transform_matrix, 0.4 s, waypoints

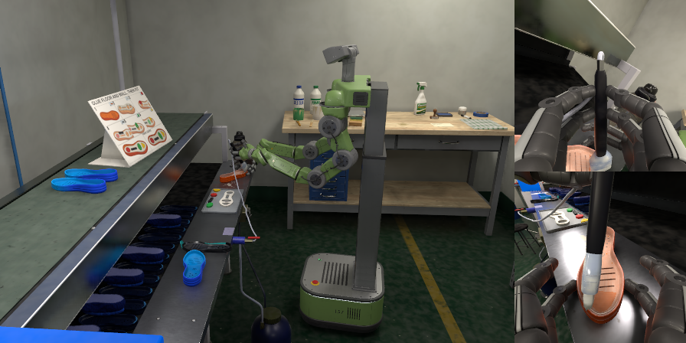R 612 -77 31, 36 87 -35, 92 -39 0, 111, tips 18 -65 146, 18 62 147, -18 40 146, -18 -40 147. L 634 -38 166, 80 -59 -5, -51 -73 45, 9, tips 19 13 145, 18 -13 145, -18 -13 145, -18 15 146. Base. Camera -47 2258 869, 22 -92 -33, -97 -23 -1
right matrix: 0.134 0.922 0.363 0.612 0.319 -0.387 0.865 -0.077 0.938 0.000 -0.346 0.031; gripper: 0.111; thumb: 0.018 -0.065 0.146; index: 0.018 0.062 0.147; middle: -0.018 0.040 0.146; ring: -0.018 -0.040 0.147
left matrix: 0.305 -0.512 0.803 0.634 0.339 -0.730 -0.593 -0.038 0.890 0.453 -0.049 0.166; gripper: 0.009; thumb: 0.019 0.013 0.145; index: 0.018 -0.013 0.145; middle: -0.018 -0.013 0.145; ring: -0.018 0.015 0.146
base: 0.000 0.000 0.000

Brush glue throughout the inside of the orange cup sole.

right matrix: 0.133 0.922 0.363 0.611 0.321 -0.387 0.865 -0.077 0.938 0.001 -0.347 0.031; gripper: 0.110; thumb: 0.018 -0.064 0.146; middle: -0.018 0.033 0.146; ring: -0.018 -0.032 0.146
left matrix: 0.254 -0.533 0.807 0.645 0.234 -0.776 -0.586 -0.015 0.938 0.338 -0.072 0.188; gripper: 0.000; thumb: 0.018 -0.010 0.133; index: 0.018 0.021 0.125; middle: -0.018 0.019 0.127; ring: -0.018 -0.019 0.127
